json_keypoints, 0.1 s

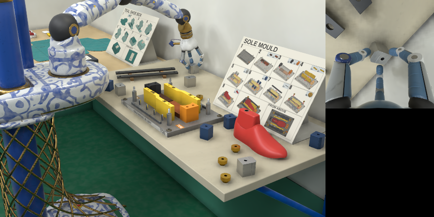R 730 105 868, 26 3 -96, 96 8 26, 49, tips 0 -32 147, 28 16 147, -28 16 147. Base. Camera -428 -1516 1487, 47 79 -40, 85 -52 -1
{"arm": {"points": [699.0, 102.4, 983.8, 697.5, 102.8, 859.0, 763.4, 108.0, 877.0], "thumb": [0.0, -31.7, 146.9], "index": [28.1, 16.4, 146.6], "middle": [-28.3, 16.3, 146.6]}, "base": [0.0, 0.0, 0.000]}

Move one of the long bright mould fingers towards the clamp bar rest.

{"arm": {"points": [698.7, 102.6, 975.6, 707.7, 103.9, 853.7, 752.9, 107.5, 866.1], "thumb": [0.0, -22.3, 146.9], "index": [17.9, 10.2, 146.6], "middle": [-18.0, 10.1, 146.6]}, "base": [0.0, 0.2, 0.000]}
